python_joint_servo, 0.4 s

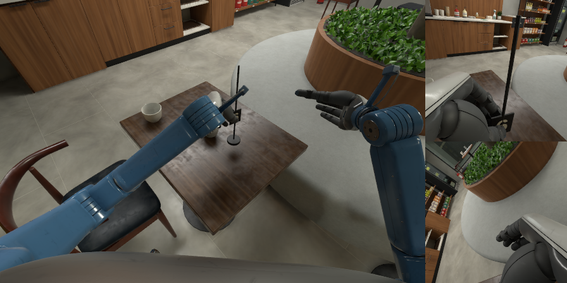R joints 12 30 0 130 24 -75 117, 741 -298 1019, 70 66 -26, 53 -73 -42, 136, tips 21 -15 175, 30 148 177, 6 149 178, -18 150 173, -40 147 146. L joints 36 19 -47 122 5 -91 98, 714 -35 926, 34 -55 -76, -86 -50 -3, 0, tips 21 -58 176, 30 -78 178, 6 -77 178, -18 -72 173, -39 -75 155. Torso joints 317. Camera 136 3 1429, 67 5 -74, 7 -100 0
right.servo_j([0.218, 0.523, 0.008, 2.277, 0.426, -1.317, 2.045])
right.gripper.move(0.136)
right.move_thumb(0.021, -0.015, 0.175)
right.move_index(0.030, 0.148, 0.177)
right.move_middle(0.006, 0.149, 0.178)
right.move_ring(-0.018, 0.150, 0.173)
right.move_little(-0.040, 0.147, 0.146)
left.servo_j([0.629, 0.331, -0.815, 2.131, 0.083, -1.584, 1.702])
left.gripper.move(0.000)
left.move_thumb(0.021, -0.058, 0.176)
left.move_index(0.030, -0.078, 0.178)
left.move_middle(0.006, -0.077, 0.178)
left.move_ring(-0.018, -0.072, 0.173)
left.move_little(-0.039, -0.075, 0.155)
torso.move(0.317)

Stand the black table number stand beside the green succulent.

right.servo_j([0.220, 0.523, 0.008, 2.277, 0.425, -1.320, 2.046])
left.servo_j([0.532, 0.533, -0.702, 2.289, 0.200, -1.542, 1.674])
left.move_thumb(0.024, -0.079, 0.167)
left.move_index(0.029, -0.066, 0.173)
left.move_middle(0.006, -0.069, 0.174)
left.move_ring(-0.018, -0.073, 0.173)
